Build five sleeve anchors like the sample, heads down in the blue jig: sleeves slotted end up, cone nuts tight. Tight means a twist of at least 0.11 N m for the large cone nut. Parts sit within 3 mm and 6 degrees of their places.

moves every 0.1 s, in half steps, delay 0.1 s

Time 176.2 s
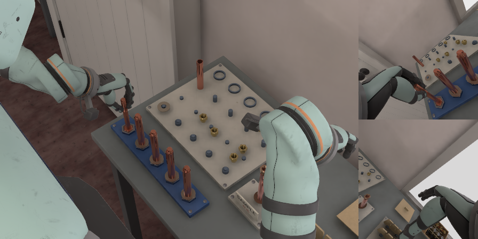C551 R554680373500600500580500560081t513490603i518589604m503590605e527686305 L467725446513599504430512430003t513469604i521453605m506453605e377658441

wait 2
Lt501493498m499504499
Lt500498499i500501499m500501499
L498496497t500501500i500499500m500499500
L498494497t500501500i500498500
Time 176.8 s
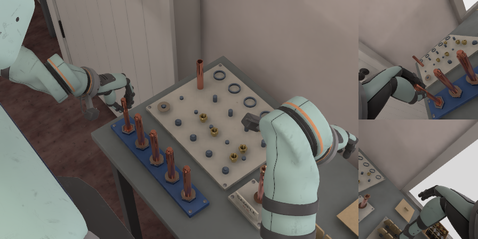C551 R554680373500600500580500560081t513490603i518589604m503590605e527686305 L467725446513599504430512430004t513469604i521453605m505452605e377658441

L499490498t500502500i500498500m500498500
L501482497t500502500i500497500m500497500
L501468497t500506500i500494500m500494500
L499458498t500507500i500492500m500492500
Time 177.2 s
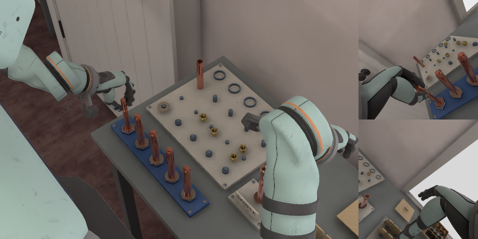C551 R554680373500600500580500560081t513490603i518589604m503590605e527686305 L467723446513599504430512430009t513472604i521450605m506450605e377657441

L499464498
L498474497t500504500i499496500
L501484497
hold
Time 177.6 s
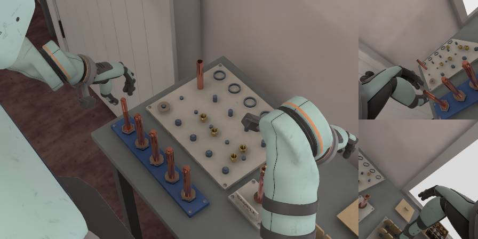C551 R554680373500600500580500560081t513490603i518589604m503590605e526686305 L467716445513599504430512430023t513478604i520443605m506442605e376652443

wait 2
Lt500501500i500498500m500501500
Lt499508501i499491502m499506497
Lt500519502i497480502m499518481
Lt500524500i495476500m499519468
